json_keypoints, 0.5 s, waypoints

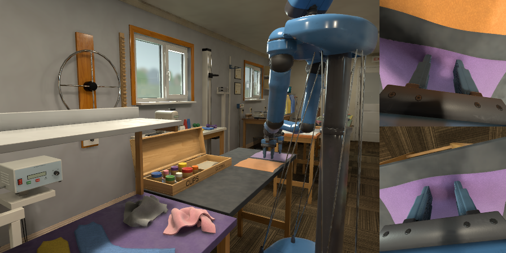R 412 -384 15, 0 0 -100, -98 -21 0, 43. L 368 -189 15, 0 0 -100, 98 21 0, 43. Base. Camera -563 1421 441, 73 -67 -12, -67 -74 -1
{"right": {"points": [411.8, -383.3, 135.1, 442.6, -376.8, 15.0, 380.7, -390.4, 15.1]}, "left": {"points": [368.0, -188.9, 134.5, 399.4, -182.1, 14.6, 337.4, -195.6, 14.4]}, "base": [0.0, 0.0, 0.000]}

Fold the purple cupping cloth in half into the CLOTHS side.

{"right": {"points": [411.6, -383.3, 133.1, 441.2, -377.2, 13.1, 382.1, -390.1, 13.1]}, "left": {"points": [367.9, -188.9, 130.5, 397.9, -182.4, 10.6, 338.9, -195.3, 10.4]}, "base": [0.0, 0.2, 0.000]}
